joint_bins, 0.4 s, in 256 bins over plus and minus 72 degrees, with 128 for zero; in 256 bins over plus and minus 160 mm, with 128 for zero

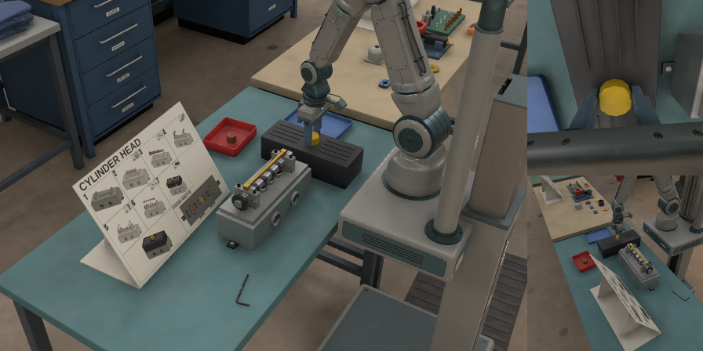R joints 7 19 -4 136 4 24 -15, 410 -65 101, 0 0 -100, 0 100 0, 41. Torso joints 553. Camera -289 1296 1144, 43 -66 -61, -84 -54 0

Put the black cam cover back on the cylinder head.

127 121 127 127 127 135 130 73 128
